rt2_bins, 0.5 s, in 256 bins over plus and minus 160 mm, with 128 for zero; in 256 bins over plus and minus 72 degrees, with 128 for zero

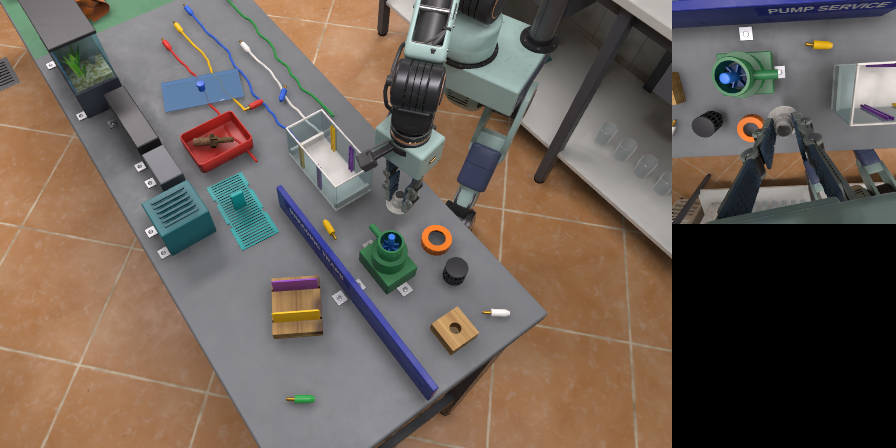R 510 98 120, -1 0 -100, -16 -99 0, 26. Base. Camera 1028 313 963, -41 -29 -86, -56 83 -1

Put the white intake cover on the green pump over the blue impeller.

0 162 153 167 128 129 131 229 128 128 128
